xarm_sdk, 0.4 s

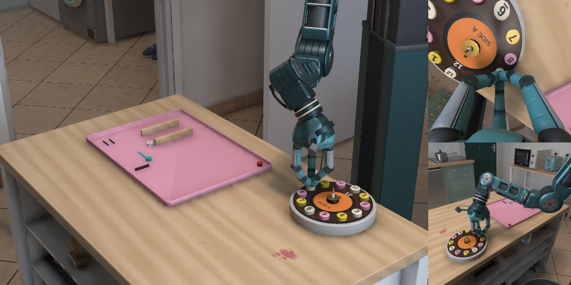R 232 393 53, 1 2 -100, 68 -73 -1, 0, tips 0 -6 151, 5 3 151, -6 3 151. Base. Camera 684 1746 860, -15 -88 -45, -98 18 -2
arm.set_servo_cartesian([231.6, 392.9, 53.3, -179.4, -1.0, 42.9])
arm.set_gripper_position(0)
arm.move_thumb(0.0, -6.3, 151.1)
arm.move_index(5.3, 3.1, 151.2)
arm.move_middle(-5.7, 3.3, 151.2)
base.move(0.0, 0.0, 0.0)

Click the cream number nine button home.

arm.set_servo_cartesian([231.0, 390.9, 42.3, -179.8, -0.2, 43.0])
arm.set_gripper_position(355)
arm.move_thumb(0.0, 31.7, 117.0)
arm.move_index(-37.6, -21.9, 97.0)
arm.move_middle(37.3, -21.7, 97.0)
base.move(-0.1, 0.0, 0.0)
